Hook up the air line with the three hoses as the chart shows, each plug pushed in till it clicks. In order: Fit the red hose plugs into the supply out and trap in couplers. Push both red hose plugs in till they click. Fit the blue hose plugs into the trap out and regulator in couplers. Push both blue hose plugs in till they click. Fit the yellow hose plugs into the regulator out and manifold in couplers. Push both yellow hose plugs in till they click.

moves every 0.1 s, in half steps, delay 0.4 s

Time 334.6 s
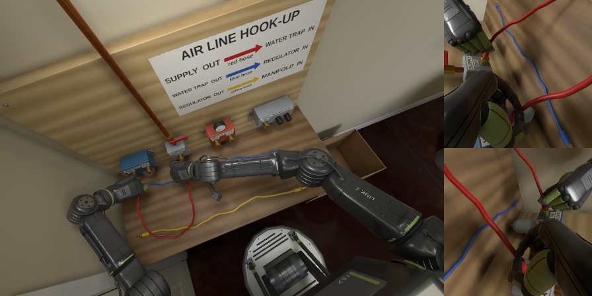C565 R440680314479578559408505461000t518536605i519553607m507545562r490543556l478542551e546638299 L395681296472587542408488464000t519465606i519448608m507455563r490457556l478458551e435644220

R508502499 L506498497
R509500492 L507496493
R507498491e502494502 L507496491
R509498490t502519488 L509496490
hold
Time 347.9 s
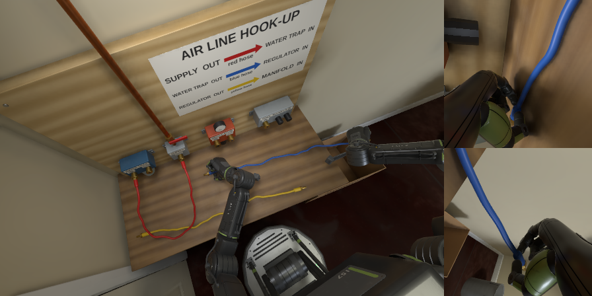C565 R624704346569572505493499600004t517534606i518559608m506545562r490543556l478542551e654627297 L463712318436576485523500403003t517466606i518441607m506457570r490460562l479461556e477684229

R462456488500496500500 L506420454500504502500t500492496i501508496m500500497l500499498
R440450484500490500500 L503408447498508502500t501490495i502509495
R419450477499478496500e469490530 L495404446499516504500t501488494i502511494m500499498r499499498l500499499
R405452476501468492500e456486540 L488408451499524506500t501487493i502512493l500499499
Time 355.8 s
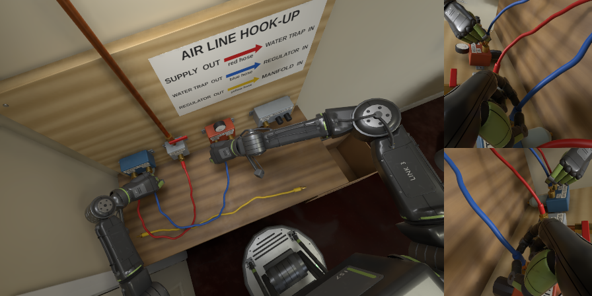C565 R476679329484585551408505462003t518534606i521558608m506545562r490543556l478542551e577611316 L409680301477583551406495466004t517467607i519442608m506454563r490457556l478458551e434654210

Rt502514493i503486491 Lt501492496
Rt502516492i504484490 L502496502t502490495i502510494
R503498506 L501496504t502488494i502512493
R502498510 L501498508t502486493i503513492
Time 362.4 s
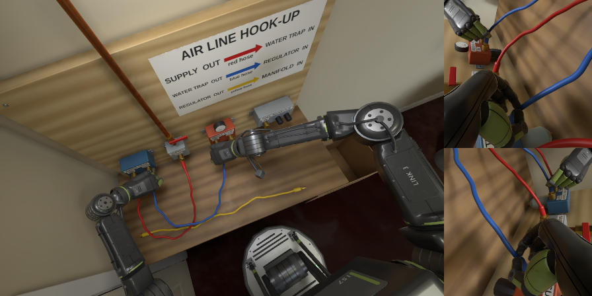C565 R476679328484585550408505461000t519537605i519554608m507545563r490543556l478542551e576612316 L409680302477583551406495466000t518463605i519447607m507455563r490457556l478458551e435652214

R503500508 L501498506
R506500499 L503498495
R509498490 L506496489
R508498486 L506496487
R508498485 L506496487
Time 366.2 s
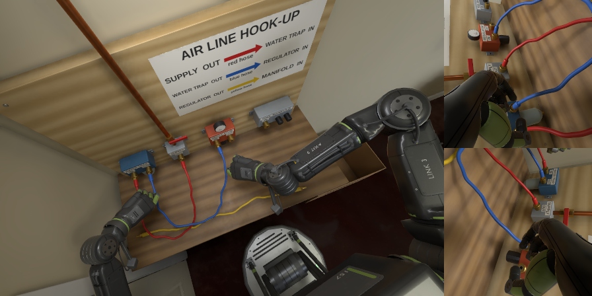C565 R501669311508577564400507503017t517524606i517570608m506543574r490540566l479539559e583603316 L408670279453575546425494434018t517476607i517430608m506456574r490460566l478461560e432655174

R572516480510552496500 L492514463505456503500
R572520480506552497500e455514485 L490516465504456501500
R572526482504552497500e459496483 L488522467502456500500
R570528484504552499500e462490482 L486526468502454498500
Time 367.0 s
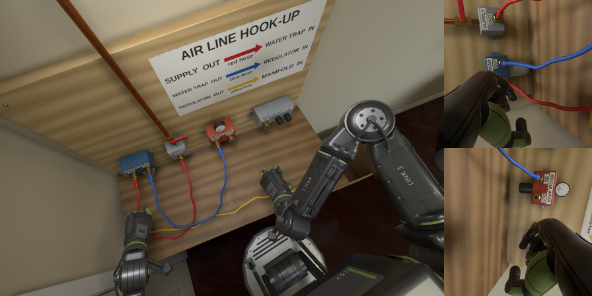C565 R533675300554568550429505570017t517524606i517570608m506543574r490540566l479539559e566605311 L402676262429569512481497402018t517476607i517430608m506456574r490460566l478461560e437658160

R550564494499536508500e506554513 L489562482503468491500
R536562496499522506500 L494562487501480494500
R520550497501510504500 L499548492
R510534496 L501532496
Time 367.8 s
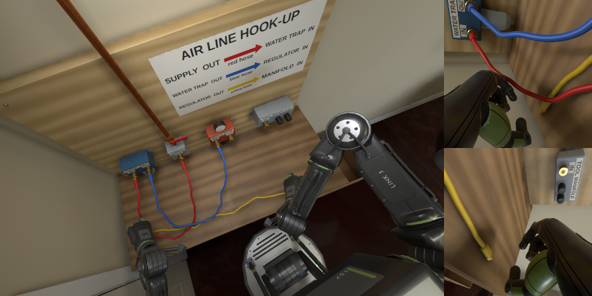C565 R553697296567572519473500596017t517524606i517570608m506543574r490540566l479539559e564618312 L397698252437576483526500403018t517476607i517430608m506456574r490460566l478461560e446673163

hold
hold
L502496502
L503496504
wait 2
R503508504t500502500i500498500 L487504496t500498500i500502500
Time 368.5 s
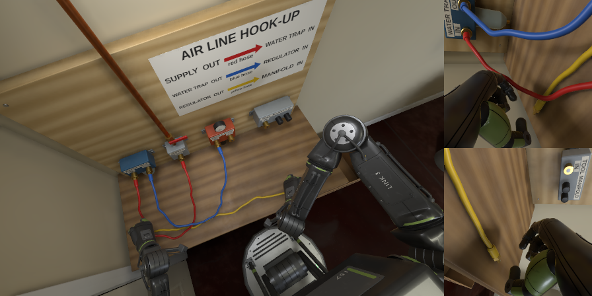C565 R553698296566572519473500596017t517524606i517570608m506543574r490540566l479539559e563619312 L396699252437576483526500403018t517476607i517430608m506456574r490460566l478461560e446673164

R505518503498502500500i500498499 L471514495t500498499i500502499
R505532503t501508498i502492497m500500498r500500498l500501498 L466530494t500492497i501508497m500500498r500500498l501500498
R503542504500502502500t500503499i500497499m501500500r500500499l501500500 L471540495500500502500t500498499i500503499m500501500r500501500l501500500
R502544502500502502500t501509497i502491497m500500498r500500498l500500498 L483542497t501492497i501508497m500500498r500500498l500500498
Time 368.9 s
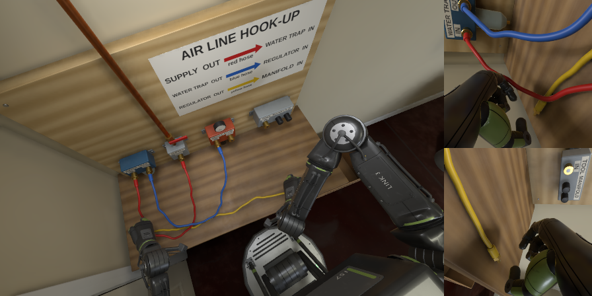C565 R553699296566572519473500596017t517524606i517570608m506543574r490540566l479539559e563619312 L396699253437576483526500403018t517476607i517430608m506456574r490460566l478461560e446673164

R502538500t500499501i500499501m500500501r500500501l500500501 L496536499t500501501i500501501m500500501r500500501l500500501
R502528498t501505499i501494499m500500499r500500499l500500499 L502526500t501495498i501507498m500500499r500499498l500500499
R504520499t500495502i499505502m500500502r500500502l500500502 L504518497t500504502i499496502m500500502r500500501l500500501
Ri499505502 L507508493i499496502r500500501
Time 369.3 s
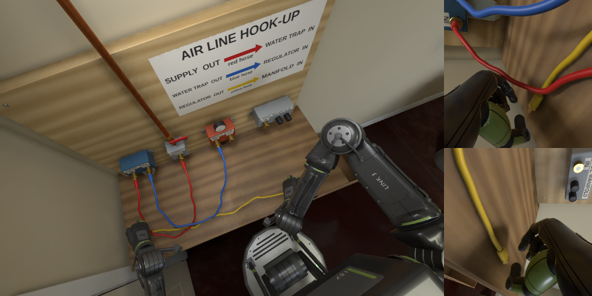C565 R553706297567573518474500597009t517530605i518564606m506543573r490540565l479539559e563625312 L389706252437576483526500404010t517471605i518435606m506457573r490460565l479461559e447674164

R502502500 L514502485t500505502i499494503
Rt500496502i499505502 L521498482i499496502
L527500481
Rt500496502i499504502 L530500483
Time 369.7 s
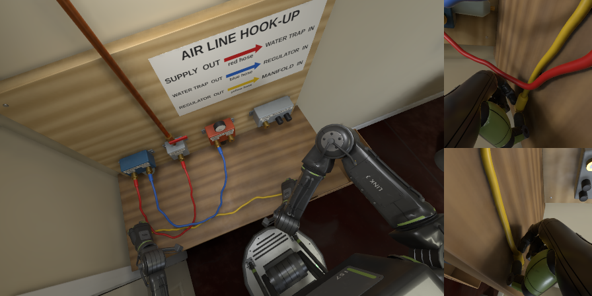C565 R553712297567573517475500597006t518532605i518562606m506543573r490540565l478539559e562629312 L389712252437575483526500403007t518469605i518437606m506457573r490460565l479461559e449676164

Ri499504502 L528502485
Rt501497502 L519502493i500501499
L511504502t500497499i501504498m500500499r500500499
Rt501500500i500499500l501500499 L507504505t500494498i501507497m500500497r500500497l501500497
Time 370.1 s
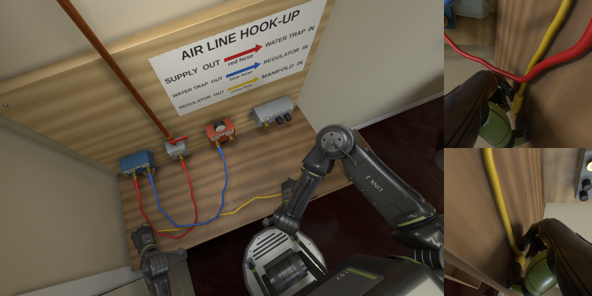C565 R553712297566573517475500597011t517529606i518565607m506543574r490540566l478539560e562629312 L393712248436575484526501403013t518472606i517432608m506457574r490460566l478461559e450676160

R504502499t501504499i501495499m500500498r500500498l501500498 Lt501492498i501508497
Rt501507497i501492497m500500497r500500497l501500497 Lm500500497r500500497
Rm500500497 Lm500500497r500500497l501500498
Rt501504499i501496499m500500497r500500497l501500497 Lt500501501i500500501m500500497l501500498
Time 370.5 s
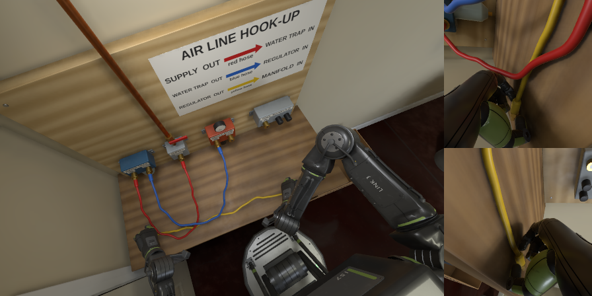C565 R553712297566573517474500597013t516528606i517567607m506543574r490540566l478539560e562629312 L396712247436575484526501403012t517472606i517433607m506457573r490460565l478461559e451677159

Rm500500497r500500497 Lt500503502i499498502m500500497r500500497l500500498
R504500499t501505499i501495499m500500497l500500498 L502502498t501499501i500502501m500499498r500499499l500499499
Rt501507498i501493498m500500497r500500497l500500498 L499502496t501494498i501506499r499499499
Rt501509497i501491497m500500497l500500498 Lt502490496i502509497m500499498r499499499l500499499
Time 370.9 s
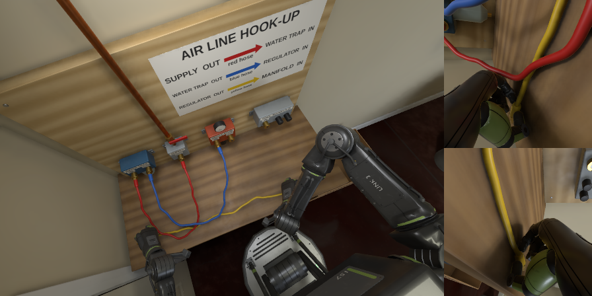C565 R553712297566573517475500597004t517533604i518561605m506543571r490540563l479539557e562629312 L396712248436575483526501403003t517466604i518438605m506457569r490460562l479461556e451677159

Ri501490497m500500497r500501497l500501498 L502504498i502509496m500499498r500499498l500499498
R504502499m500500497l500501498 Lt501490496m500500497r500499497
R504502499i502490496m500501498r500501498 Li501509497m500500498l500499498
Rt502510496m500501498r500501498l500501499 Lr500499498
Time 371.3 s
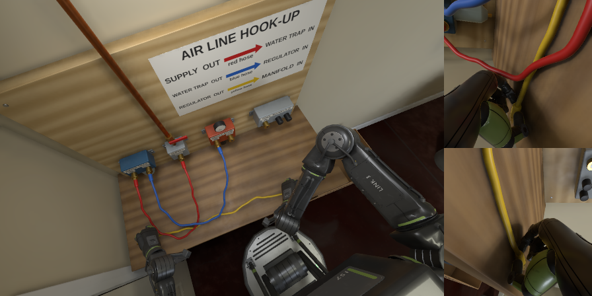C565 R553712297566573517475500597003t517534604i519561606m506543567r490540560l479539554e562629312 L396712248436575484526501403003t517465605i518439606m506456567r490459560l479460554e451676159

hold
hold
R504494499m500501499r499501499l500501499e496490499 L507498491
R502482502t502513493i502487493 L515490481t502486493i502513494r499499499
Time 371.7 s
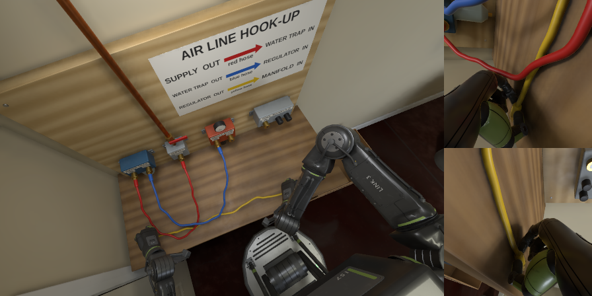C565 R553712297566573517475500597003t517534605i518560606m506544564r490541557l479540552e562629312 L396712248436575484526501403003t517465605i519439606m506455563r490458557l478458552e451677159

R499464504t501512494i502488494r499502499 L534476474i503514493m500500499
R497450509t500507496i501492496 L556460474498502500500t502489494i502511495l500500499
R494442515497488496500t500505497i501494497 L581452486494510499500t502491496i501509496
R492440522493476493500 L600450501488520498500t502490495i498510495
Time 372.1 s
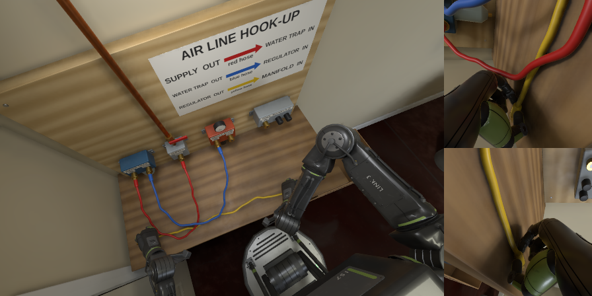C565 R553710297566573517475500597003t518534606i518560607m506545563r490542556l478542551e562627312 L397712246437576483526500403003t517465606i518439607m506455563r490458556l478458551e452676157

R486446527490468491500 L608454516481528497500t503487493i501512493
R485452529488466490500t500507497i501493497 L608456528475530498500t502485492i502514492
R483458529487464486500 L606458537471532499500t502484490i502515491
R485460529489462486500 L604460541472534501500
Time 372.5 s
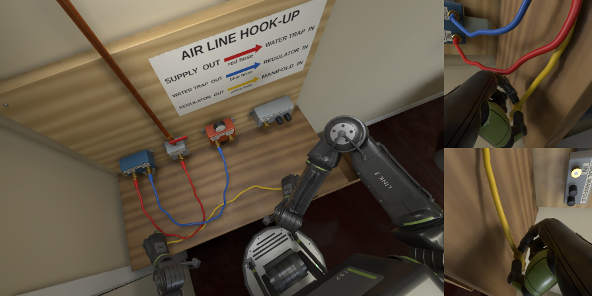C565 R552699300566572521466503594004t518534606i518560607m506545562r490543556l478542551e566616313 L413703243436575485519496402002t517465606i519440608m506455563r489457556l478458551e452673152

R485462529491460485500t501509496i502491495 L605460545474534502500
R485464529493460485500t501508497i502492496e525450494 L604460551476534504500t503484491
R485466529496460489500 L601462556481536505500
R485468529496458490500t500509496i501491495e543472503 L597464559485538505500
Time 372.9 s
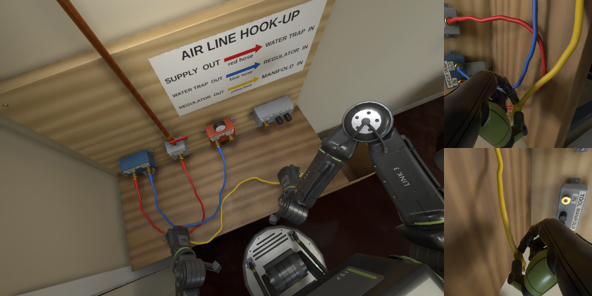C565 R547690307565568533443515581003t518534606i518560607m506545562r490543556l478542551e572604313 L435695250433573486496477403001t516464606i521440608m506455563r489457556l478458551e447674165

R485468529499458492500t500511495i501489494e561494514 L594464561489538506500t504488494i498513492
R485468531501458496500t501513494i502488493e576510520 L590464566495536505500t504490495i498511493
R487470533502456502500t501514492i503486492e592520519 L587466569500538502500t505488494i500513492
R487470533503454506500t501516491i503485491e602526515 L583466571506540499500t504486493i503515491
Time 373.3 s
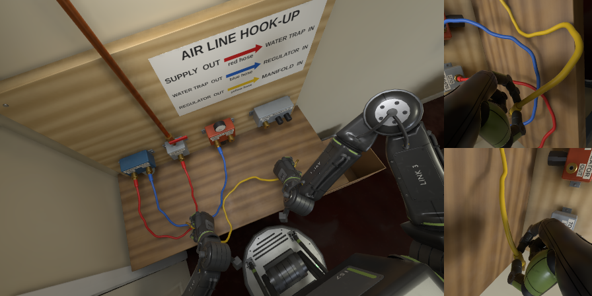C565 R543682314559564550424525560003t518534606i519560607m506545562r490543556l478542551e579595313 L456687262427568494472463412000t515463605i522440608m506455563r489457556l478458551e448680190

R487472533502454512500e613528507 L575466574513540496500t504485492
R486474535501454516500e619532498 L568468578519540491500t503485492
R485474533499454518500t502515491i502485490e624536489 L558472577522540484500
R487476533495456521500 L548472579525540480500
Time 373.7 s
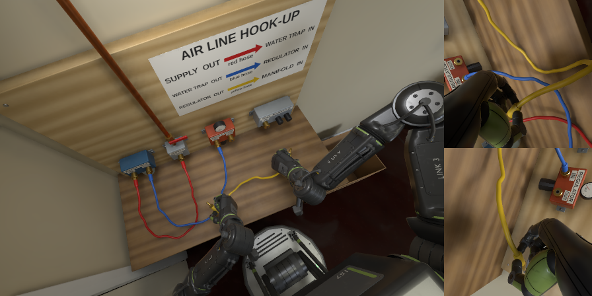C565 R539676322540563567408524532003t517534606i518560608m506545562r490543556l478542551e597599317 L474680278427566515449461423001t516464605i519440608m506455563r489457556l478458551e454680211

R489478532494458523500 L538476579524540476500
R489480532492460524500e594534470 L527478579524538474500
R491484530488460524500 L517482578524536472500
R491486530486462525500 L509484578523534470500
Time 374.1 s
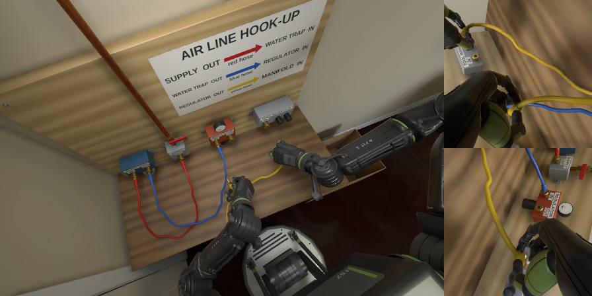C565 R535671331508566575401511500003t516535606i519560608m506545562r490543556l478542551e622605315 L488674297442568544425477437000t515463605i521440608m506455563r489457556l478458551e457679219

R492486524487468520500 L501488567519530470500
R493490519489474516500 L493490556514524475500
R496492513493484509500t503513493i503486491 L489492542509514484500
R497492509497494505500t502509496i502490494 L489496532505506493500t504488494i500513491e509496517
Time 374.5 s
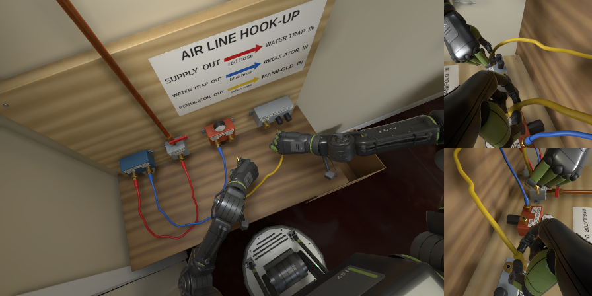C565 R532667338474569567405493471003t517535606i518560608m506545562r490543556l478542551e637609309 L494670315471568567409502459000t515463605i521440608m506455563r489457556l478458551e458678220

Rt501506497i501492495 L494498515t504493497i499509494m500499500
L498496502502500500500t503496499i497507496
R499498496i501493496
hold
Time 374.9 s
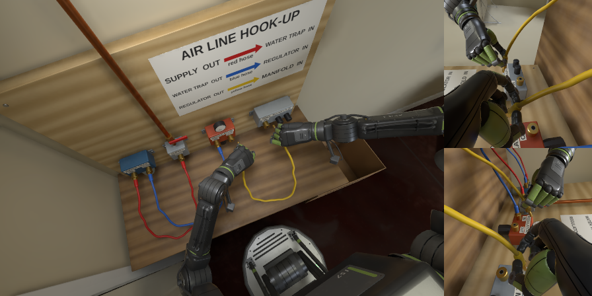C565 R530665341461570560410483460003t518534606i518560608m506545562r490543556l478542551e637604307 L494669326487566574406515470000t515463605i522441608m506455563r489457556l478458551e458676223

Lt502493497
hold
R497498496 L497500496
R495498495 L495500495
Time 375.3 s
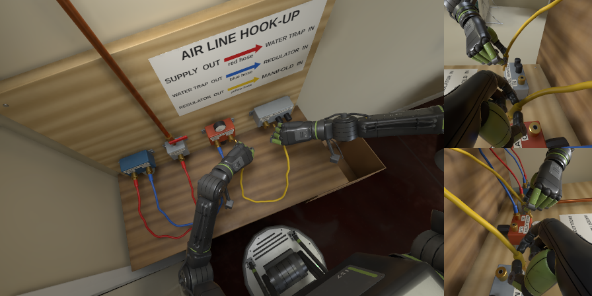C565 R530665341460570559410483460003t517534606i518559607m506545562r490543556l478542551e637604308 L494669326487565575406515471003t517465606i518440608m506454562r489457556l478458551e458677223

L497500494
hold
L499498496
Lt500493497
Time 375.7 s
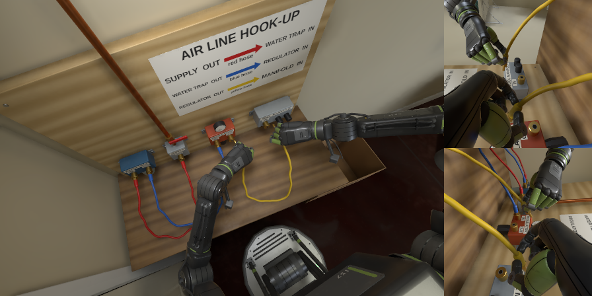C565 R529665341460570559410483460003t517534606i518559607m506545562r490543556l478542551e637604308 L493669326487565575406515471003t517465606i518440608m506454562r489457556l478458551e458677223

R499500496 L499500496498500500500
R499510496498500498500 L500510498493500497500
R500520498 L498518500487502494500
R498524498496500499500 L498520500483502493500
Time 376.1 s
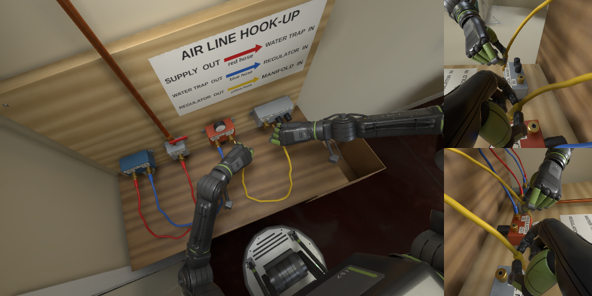C565 R529665341460570559410483460003t517534606i518559607m506545562r490543556l478542551e636604308 L493669326487565575406515471003t517465606i518440608m506454562r489457556l478458551e458677223

R498524500496500499500 L498518500478502492500
R498520500493500497500 L498516502476500492500
R498518500493500497500 L496514503476500490500
R496516501496500499500 L496514503476502490500t500493496
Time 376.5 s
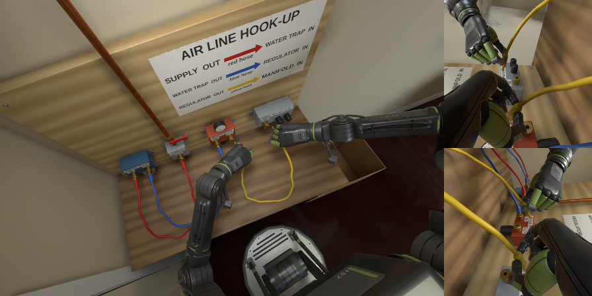C565 R529670341461572558410483460003t517534606i518559607m506545562r490543556l478542551e636606309 L493673326490572569406516470003t516465606i518440608m506454562r489457556l478458551e458676224

R496516501495500497500 L495512505476502492500
R496512503495502497500 L497510505479502493500
R497508505496502499500 L497508505485500494500
R495510505 L497510505491500495500
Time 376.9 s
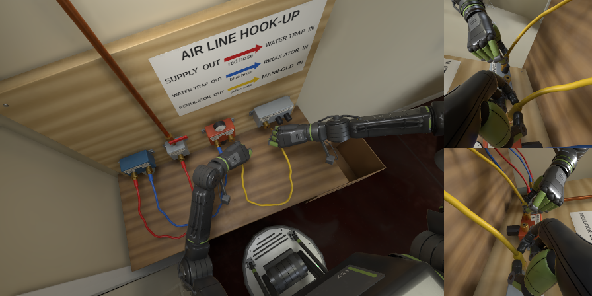C565 R529674342462575555410483461003t517534606i518559607m506545562r490543556l478542551e633606310 L493678327496584555407517468003t516465606i518440608m506454562r489457556l478458551e459672229

R495508505 L497506505
R496504503 L496502503
R498500498 L498500498500500500500
L499498496
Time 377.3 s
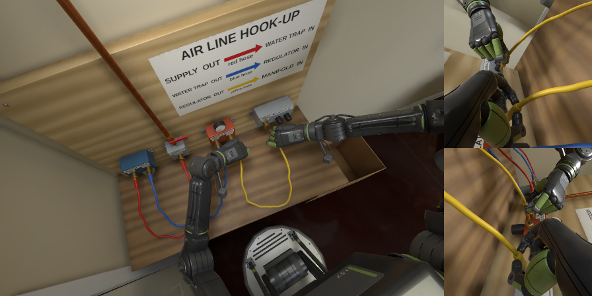C565 R528677343463577553409483462003t517534606i518559607m506545562r490543556l478542551e630606312 L492681328501590544407517467002t515465605i518440608m506454562r489457556l478458551e460669233

hold
hold
R496498503496498499500 L494496503500494500500
R496498511493498497500 L491494510500488500500
